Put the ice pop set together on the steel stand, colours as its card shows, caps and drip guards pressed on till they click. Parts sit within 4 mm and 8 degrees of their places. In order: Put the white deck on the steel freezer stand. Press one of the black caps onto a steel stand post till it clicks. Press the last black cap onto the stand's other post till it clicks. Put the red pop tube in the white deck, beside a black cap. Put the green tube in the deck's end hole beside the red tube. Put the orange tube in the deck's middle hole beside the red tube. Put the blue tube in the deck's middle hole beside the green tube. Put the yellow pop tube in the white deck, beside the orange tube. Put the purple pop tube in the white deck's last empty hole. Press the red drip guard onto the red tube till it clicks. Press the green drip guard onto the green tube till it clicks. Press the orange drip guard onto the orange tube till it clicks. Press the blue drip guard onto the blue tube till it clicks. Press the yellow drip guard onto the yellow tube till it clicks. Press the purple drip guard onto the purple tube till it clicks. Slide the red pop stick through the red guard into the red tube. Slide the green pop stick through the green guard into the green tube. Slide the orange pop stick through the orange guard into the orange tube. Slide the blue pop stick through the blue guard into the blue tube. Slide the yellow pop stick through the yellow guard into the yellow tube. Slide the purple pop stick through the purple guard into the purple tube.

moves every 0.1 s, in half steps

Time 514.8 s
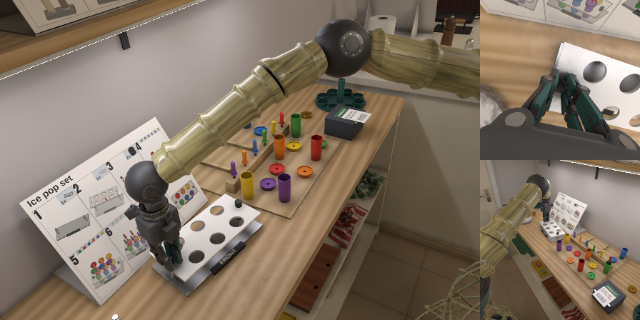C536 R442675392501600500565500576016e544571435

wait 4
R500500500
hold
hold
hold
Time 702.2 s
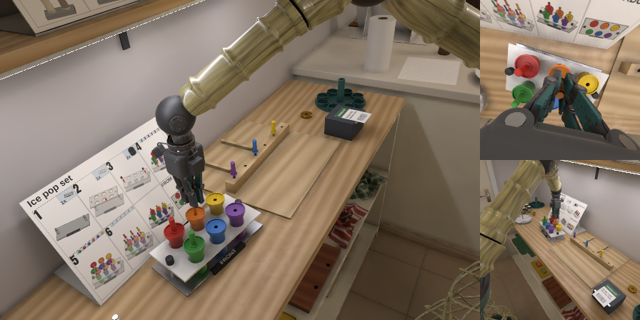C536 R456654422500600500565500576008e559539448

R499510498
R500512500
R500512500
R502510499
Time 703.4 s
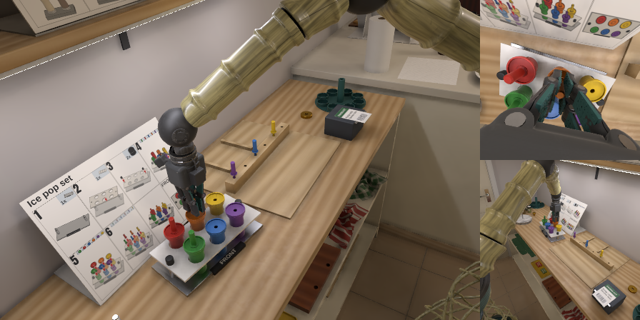C536 R455662422500600500565500576008e556543448

R500510500
R502510499
R502508499
R500500500
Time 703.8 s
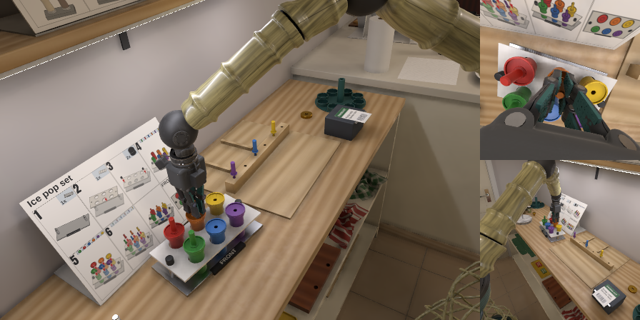C536 R455663422500600500565500576008e556544449

hold
hold
hold
hold
hold
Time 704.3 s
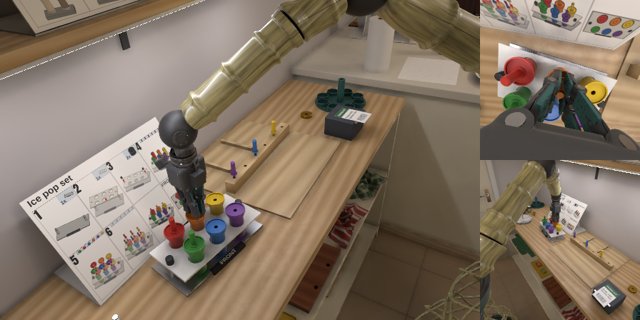C536 R455663422500600500565500576008e556544449

R502500499500500500524
hold
hold
hold
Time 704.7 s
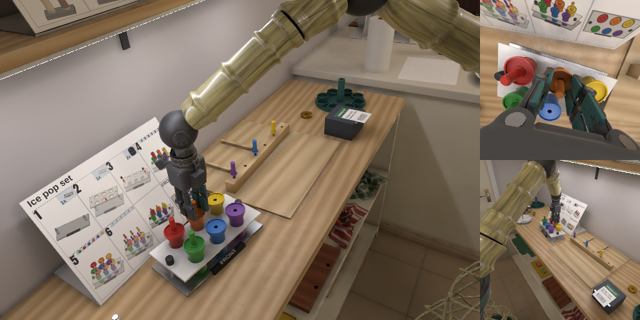C536 R455663422500600500565500576032e556544449

hold
hold
R500476500
R500452500
R503432505
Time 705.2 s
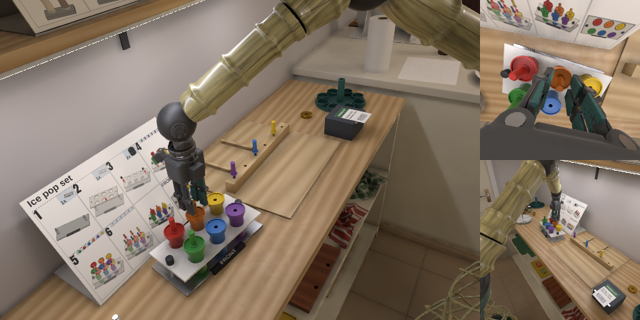C536 R455656422500600500565500576032e557541449

R509424516
R522424543
R536432571e545446555
R550456596
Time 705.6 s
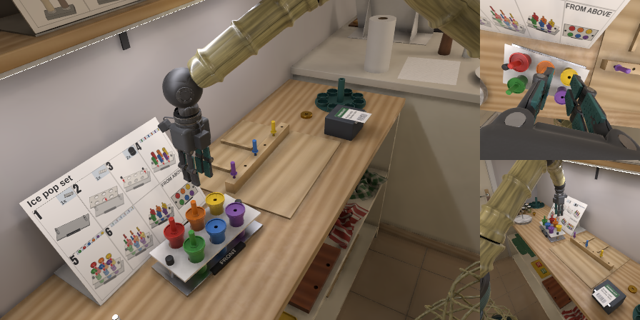C536 R461641434499600500565500576032e566530455

R556480609
R558494612
R556498613499500498503e547476577
R558500612499500498503e547482577
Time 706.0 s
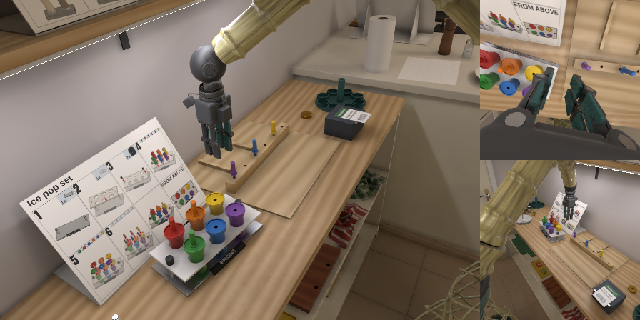C536 R474640458500600499564501576034e577522471

R559502614501500497503e548484572
R558500612502500499500e549484569
R557504611e549488569
R556510609e544494565
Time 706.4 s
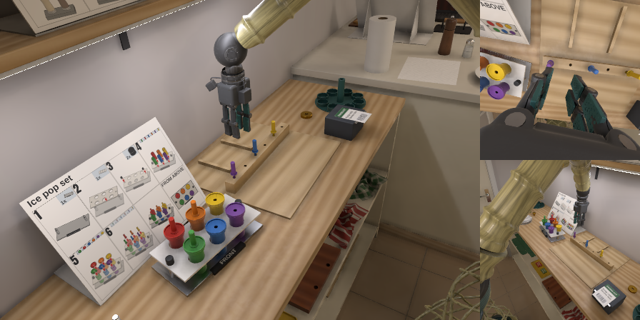C536 R486640483499600500565501576035e588519487

R553518604e539500560
R545530587e529508550
R533536566e516512539
R523536544
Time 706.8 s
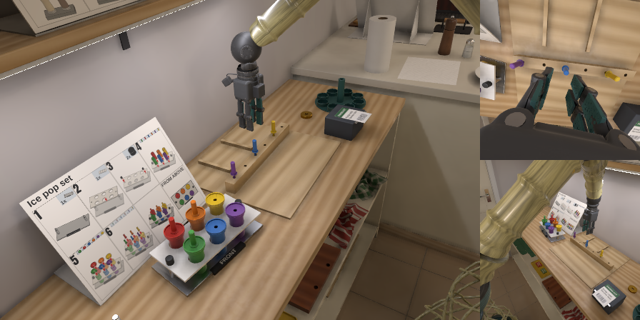C536 R495647501500600499564501576035e594520499

R512532525
R507528512
R503520505
R501514502
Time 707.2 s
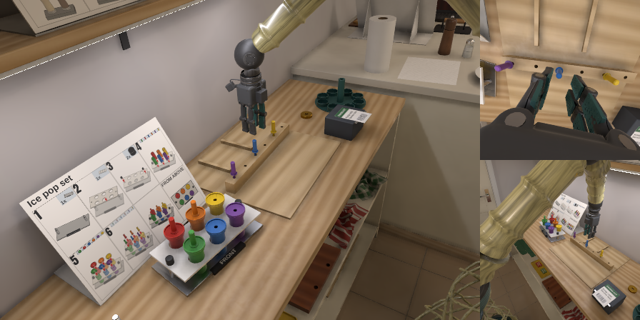C536 R496653504500600500565500576035e594523502

R502510499
hold
hold
hold
R499516498
